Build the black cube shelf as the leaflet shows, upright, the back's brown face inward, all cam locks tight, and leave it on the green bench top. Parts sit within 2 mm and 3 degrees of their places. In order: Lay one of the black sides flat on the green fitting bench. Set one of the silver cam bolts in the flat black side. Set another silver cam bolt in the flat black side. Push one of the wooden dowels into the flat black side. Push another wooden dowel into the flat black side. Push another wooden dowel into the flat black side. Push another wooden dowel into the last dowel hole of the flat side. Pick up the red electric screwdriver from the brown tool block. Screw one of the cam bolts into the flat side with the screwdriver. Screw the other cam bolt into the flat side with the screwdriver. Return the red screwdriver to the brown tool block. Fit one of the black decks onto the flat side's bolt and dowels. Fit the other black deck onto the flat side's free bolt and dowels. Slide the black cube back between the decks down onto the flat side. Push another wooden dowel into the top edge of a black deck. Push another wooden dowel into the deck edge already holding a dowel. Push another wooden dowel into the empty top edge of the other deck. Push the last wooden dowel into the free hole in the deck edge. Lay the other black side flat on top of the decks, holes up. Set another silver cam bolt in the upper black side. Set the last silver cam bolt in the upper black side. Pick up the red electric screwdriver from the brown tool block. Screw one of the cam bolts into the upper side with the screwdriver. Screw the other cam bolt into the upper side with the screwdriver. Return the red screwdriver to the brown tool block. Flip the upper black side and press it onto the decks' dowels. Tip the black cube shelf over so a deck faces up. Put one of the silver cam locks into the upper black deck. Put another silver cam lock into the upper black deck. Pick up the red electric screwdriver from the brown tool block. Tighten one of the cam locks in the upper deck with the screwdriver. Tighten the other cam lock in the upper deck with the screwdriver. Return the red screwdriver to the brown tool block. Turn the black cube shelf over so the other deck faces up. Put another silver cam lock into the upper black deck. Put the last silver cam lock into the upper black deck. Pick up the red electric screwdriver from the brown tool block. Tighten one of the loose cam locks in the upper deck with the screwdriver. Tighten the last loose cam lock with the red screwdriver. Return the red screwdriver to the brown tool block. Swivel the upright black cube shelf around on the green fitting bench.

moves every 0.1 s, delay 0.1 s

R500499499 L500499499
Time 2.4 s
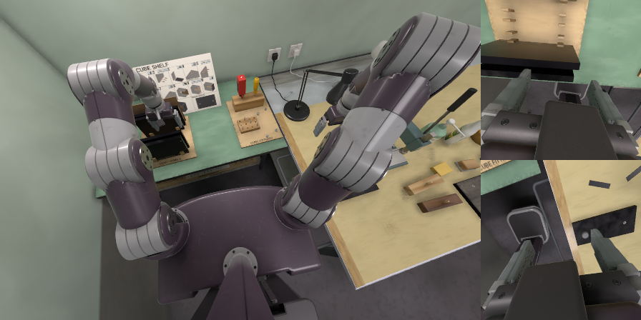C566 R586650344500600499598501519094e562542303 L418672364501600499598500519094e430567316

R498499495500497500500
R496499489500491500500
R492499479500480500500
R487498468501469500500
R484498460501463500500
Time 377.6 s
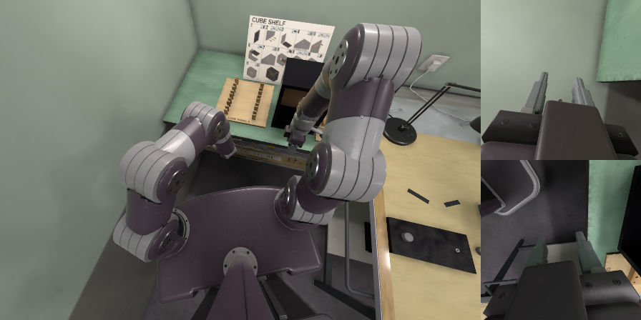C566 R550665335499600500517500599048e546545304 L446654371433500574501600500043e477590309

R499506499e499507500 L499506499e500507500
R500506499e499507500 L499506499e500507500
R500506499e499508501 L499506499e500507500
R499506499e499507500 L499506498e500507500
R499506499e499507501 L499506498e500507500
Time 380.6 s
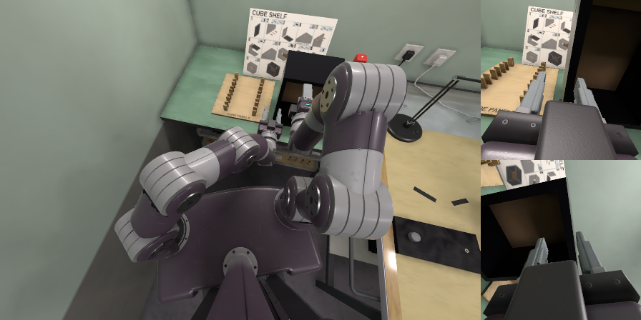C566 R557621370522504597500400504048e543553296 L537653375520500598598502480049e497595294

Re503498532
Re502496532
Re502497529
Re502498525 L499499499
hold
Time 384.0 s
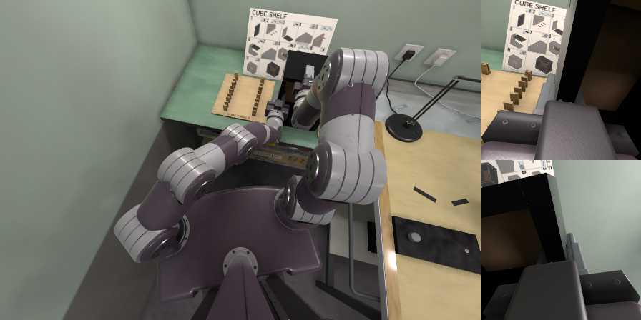C567 R563618393523502597502400502020e545554306 L544650398523503597597501477021e495602303

R512464493505499511500 L500455499505499511500
R517466492507499515500 L501453498507499515500
R520471492507500518500 L502456499507499518500
R522477493507500519500 L503459500507500519500
R521481493507500519500 L504462500507499519500
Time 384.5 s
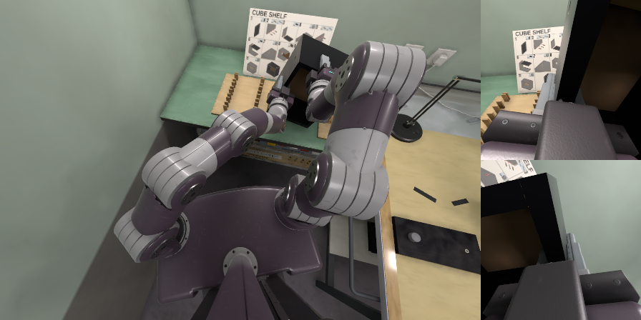C566 R573607391521502598534406494021e549547298 L545630398523502597591534477021e494586301

R520488492507501519500 L504467499507499519500
R519492492507501520500 L505469498508499520500
R518497492507501520500 L506473497508499520500
R518502493507500520500 L507477497508499520500
R517508494507501521500 L508481497508499520500
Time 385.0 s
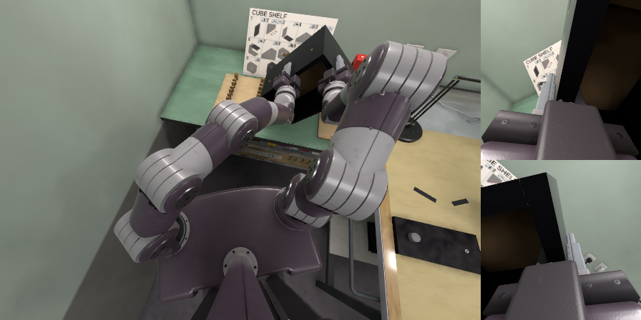C566 R583608389521501598567427486020e555549298 L548617397523502597571568482021e494578299

R515513494506501520500 L508486497508500520500
R514518494506501521500 L509490496508500520500
R513522495506501521500 L510494496509500520500
R512528495506501521500 L511498495509500521500
R510532496506501522500 L512503495509500521500
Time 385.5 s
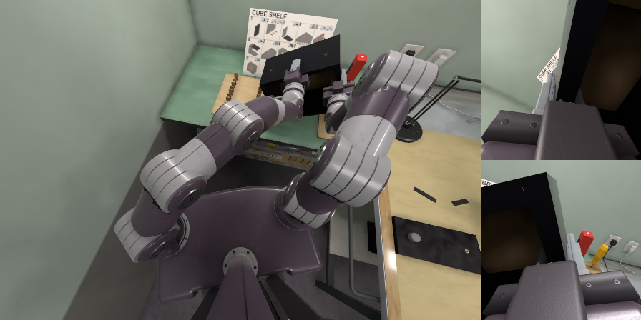C566 R590621387521499598589460480020e563558306 L554616396523502597539591489021e498578298

R508536496505501522500 L512507495509500521500
R507538497505501522500 L513509495509500520500
R505539497504500521500 L512512494508500519500
R503538497504500519500 L512513494508501518500
R502529498502501515500 L509510495507502513500
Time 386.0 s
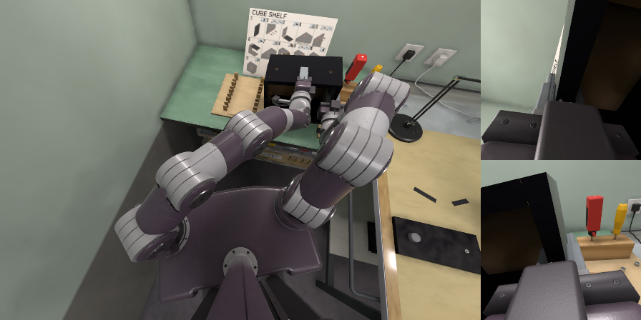C566 R593643386521497598598496478020e571577315 L561624394521502598504600497021e503587298

R501519499501500511500 L505505496506502509500
R500507499 L502498497
L500495497
hold
hold
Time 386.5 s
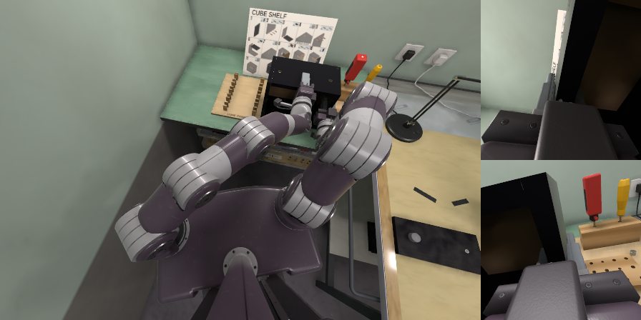C566 R593649386522498598598503478020e573582317 L563628393522502598497600498021e505591298

R500496499500500503500
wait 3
R500498500 L499494498
R500501500 L499496498
R500502500 L499498498
R500502499 L499498498
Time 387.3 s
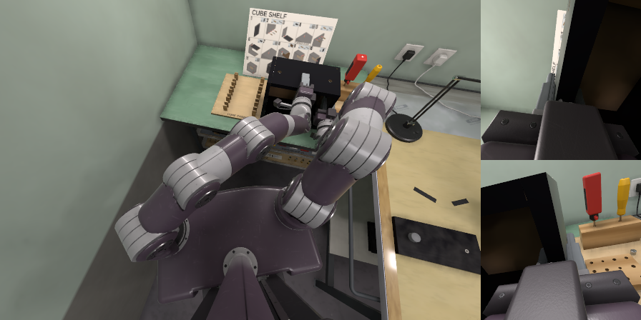C566 R593650386522498598598503478020e573584318 L563629394522502598497600499021e505592299

R500502499 L499498497
R500502499 L499498497
R500502499 L499498498
R500502500 L499498498
R499503500 L498499498504501501500
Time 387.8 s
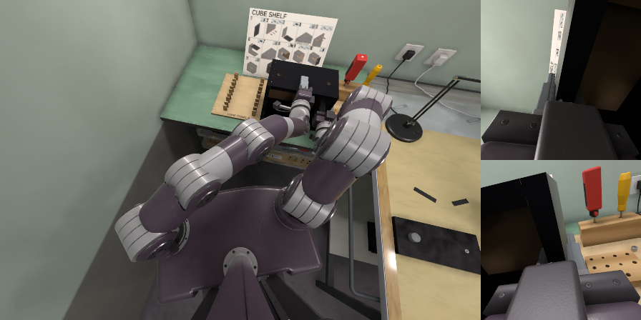C566 R593653386522497598598504478020e573587319 L563632394522502598496600499021e505594299

R499504499 L498501499
R500504499 L498501499
hold
hold
R499497500500500500500 L498499499501500500500
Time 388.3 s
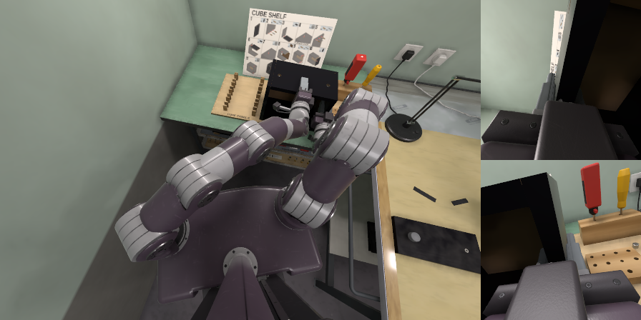C566 R593655387522496597597505478020e574589320 L563633394522501597495600501021e505595300

R499497500499500500500
hold
hold
L498498499
hold
R499497499500500500500 L499498498500500500500
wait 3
R499498499500500500528 L498498498500500500528
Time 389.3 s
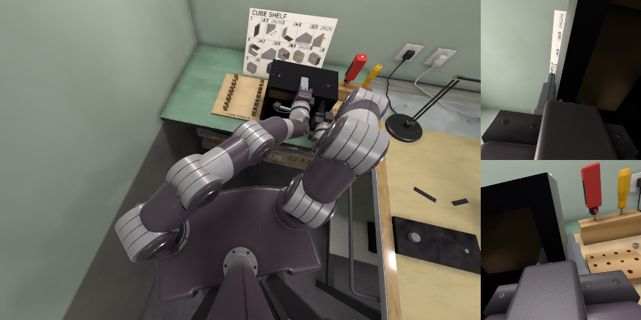C566 R593654387522496597597505478020e574589319 L563633394522501598495600500021e505595299

hold
hold
hold
R499500497 L499499498501500500500
R498500492498500501500 L497499491502501500500
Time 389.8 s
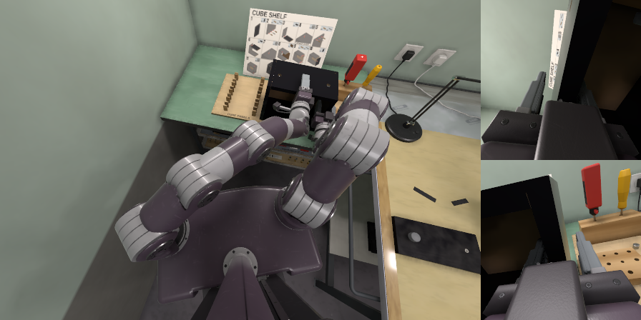C566 R593654387522496597597505478048e574588320 L563633394522500598495600501049e506595299

R496500484 L493499480
R493499472 L489498466
R491499462 L486498457
R491498457 L479495457501499499500
R491494460 L471490466501498499500
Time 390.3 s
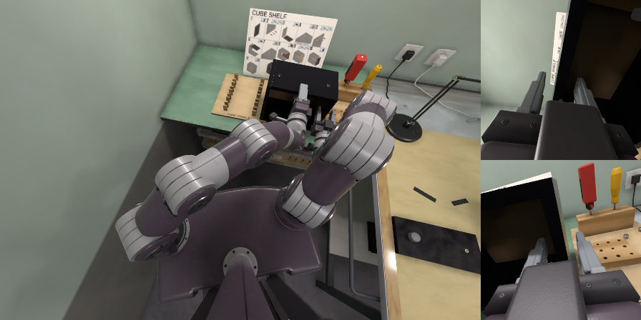C566 R590654372522499597597506478048e576587314 L557632377523499597496600502049e504584292

R493479473 L457482483500495500500
R496467487500500500476 L444475499500492500500
R498469496 L437470506500491499500
R498478499 L437470507500490500500
R500489500 L437471508500489500500
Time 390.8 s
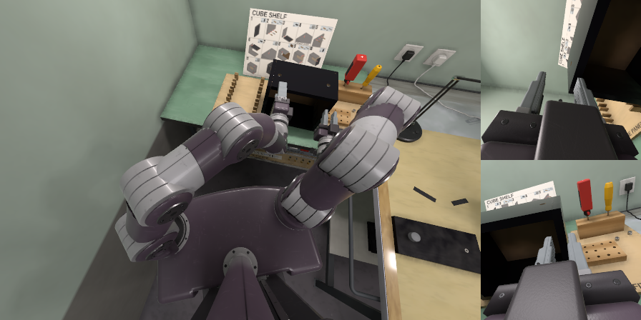C566 R589643364523499597597506478024e576575307 L530620374512499599496600502049e492566290

R500496500 L438472509500489500500
L436474513500488500500
L436477518500486500500
L436481523501485499500
L438485528501485499500
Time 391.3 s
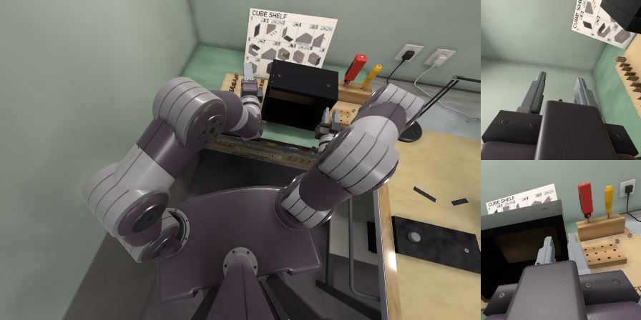C566 R589642365522499597597506478024e575574307 L498608382491499600496600501049e477555291

L440489533500485500500
L441492537500485500500
L444496539500485499500
L445497540500486499500
L449498538500487500500
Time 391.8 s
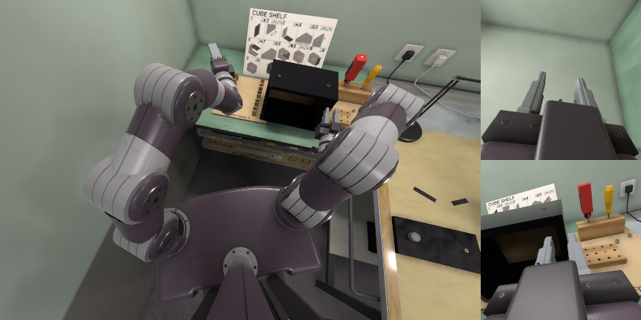C566 R589642365522499597597506478024e575574307 L469605402466499594496600499049e469558302

L454498534500489500500
L466499524500492500500
L478499514500495499500
L490498505
hold
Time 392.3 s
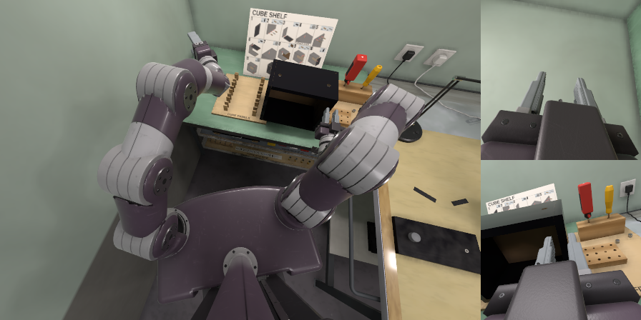C566 R589642364522499597597506478024e576574306 L454605414455500589497600499049e465564309

hold
L498499499
R499498499
R499495499e501498500 L499496499e500499500
R499491499e502493500 L499491499e500493500
R500486499e501488500 L499485498e500487501
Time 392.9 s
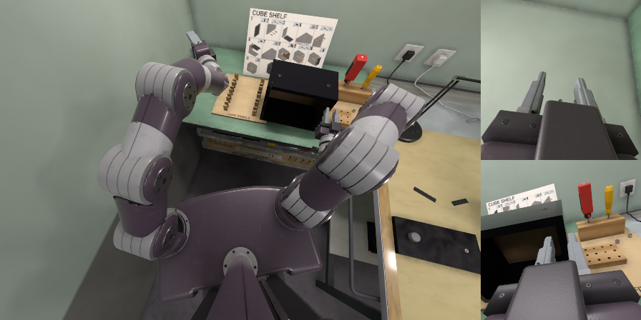C566 R589641364522499597597506478024e576573306 L454604414455500589497600499049e464563309

R500480499e501483500 L499480498e500482501
R499475498e500478499 L500476499e500479500
R499473498e499475498 L499473499e500477499
R499474499e499477499 L499474498e500478499
R499476499e500479500 L499476498e500479500
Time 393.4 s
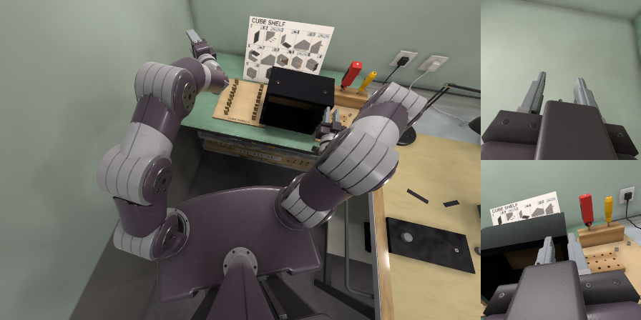C566 R589640364522499597597506478024e575571306 L454603414455500589497600499049e464562309

R499478499e500480500 L499478499e500480501
R499479499e501482500 L499480499e500481502
R499478499e501481500 L499479499e500480501
R499477499e500480500 L499478498e500479501
R499478499e501480500 L499478498e500479501
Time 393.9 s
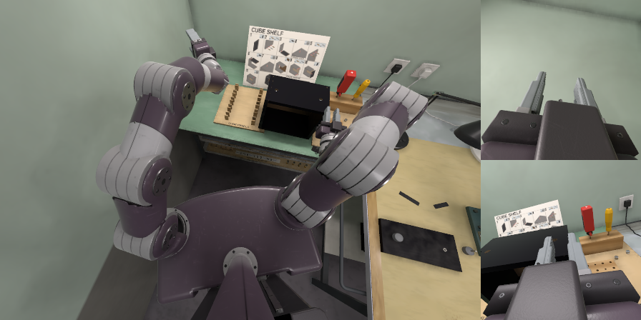C566 R589640364522499597597506478024e575571306 L454603414455500589497600499049e464562309

R499478499e501480500 L499478498e500480501
R499479499e501481500 L499479499e500481501
R499478499e500480499 L499478499e500480501
R499477498e500480499 L499478499e500480501
R499477498e501480500 L499477498e500480500
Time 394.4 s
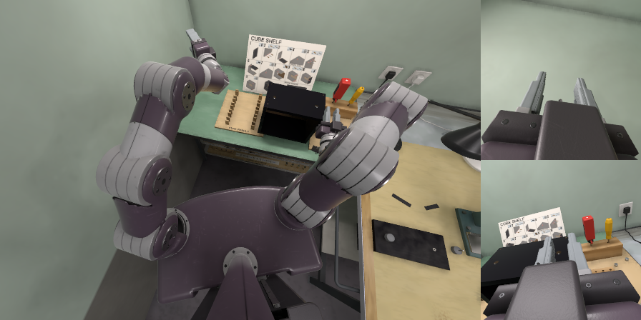C566 R589640365522499597597506478024e575571306 L454603414455500589497600499049e464562309

R499480499e501482501 L499480498e500481501
R499480499e501482500 L499480498e500481501
R499479499e501481500 L499479499e500481501
R499478499e501481500 L499478499e500481501
R499479499e501481500 L499479498e500481501
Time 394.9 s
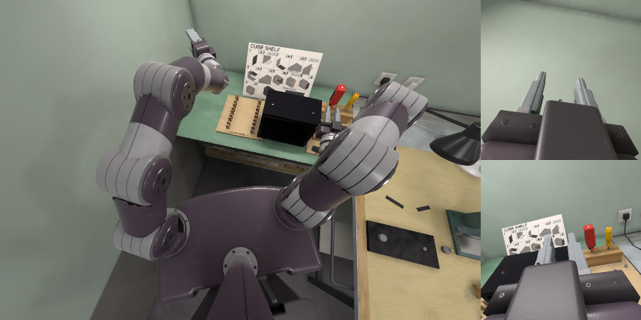C566 R589640364522499597597506478024e575571306 L454603414455500589497600499049e464562309

R499480498e501483500 L499481498e500482501
R499484498e502486501 L499484498e501484502
R499489499e502492502 L499490499e501489503
L499495499
hold
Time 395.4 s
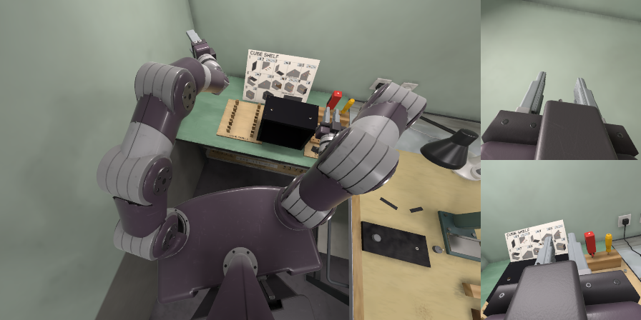C566 R589642365522499597597506478024e576574307 L454605414455500589497600499049e464564310

hold
hold
hold
B501500500
B506496500
B515489500
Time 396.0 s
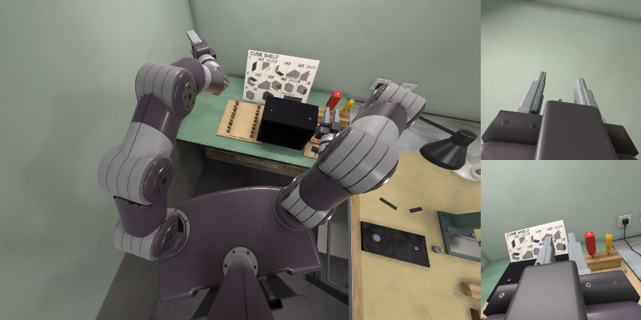C566 R589641365522499597597506478024e576574308 L454604414455500589497600499049e465564310

B526481501
L502502505500500501500 B536475501
R503502505 B545469501
B551466501
B553464501
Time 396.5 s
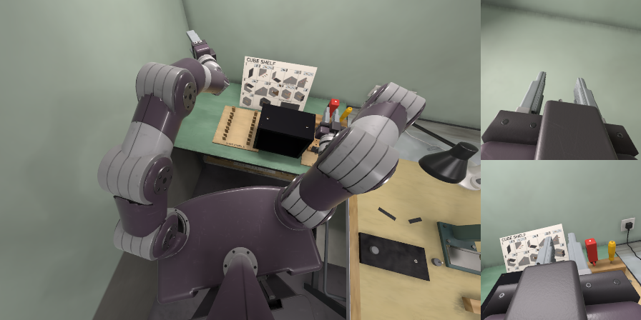C566 R589641365522499597597506478024e577574311 L454604415455499589496600499049e466564313

B553464501
B550466501
L499497495 B545469501
B537474501
B528480501
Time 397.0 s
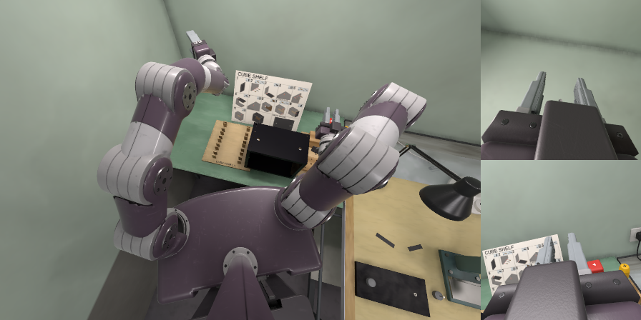C567 R589642364522499597597506478024e576573307 L454605414455499589496600499049e465563310

B517488500
hold
R497497495
hold
L499499499
